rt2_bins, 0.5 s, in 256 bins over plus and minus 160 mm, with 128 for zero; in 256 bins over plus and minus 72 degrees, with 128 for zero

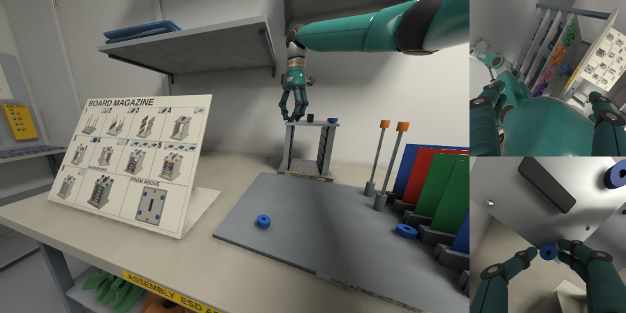R 431 -617 212, 0 0 -100, -90 44 0, 31, tips 0 -25 145, 12 23 146, -12 24 146. L 94 362 85, 40 -71 -58, 61 -27 75, 126, tips 0 75 145, 12 -74 147, -12 -74 147. Base. Head -46 16. Camera 173 -67 229, 67 -69 -28, -72 -70 0

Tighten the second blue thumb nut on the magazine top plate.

0 128 128 128 128 128 121 212 128 133 128 128 124 128 128 123 128 128 128 128 128 128 128 0 128 128 128 128 128 128 128 128 128 128 128 128 128 128
